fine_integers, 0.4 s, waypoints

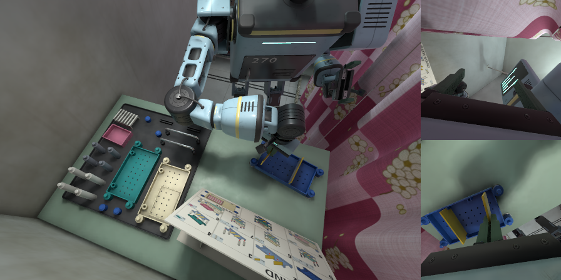R 449 -39 81, -1 -1 -100, -65 -76 2, 3. L 253 223 224, 55 -24 80, -81 9 58, 110. Base. Camera 741 -231 741, -46 -4 -89, -2 100 -3
44870,-3949,8111,29313,-10889,-59,306,25253,22303,22368,6213,3084,13560,11000,0,0,0

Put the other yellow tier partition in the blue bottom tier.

46487,-433,6646,30051,-8820,66,0,25243,22295,22360,6223,3074,13556,11000,2,4,-1
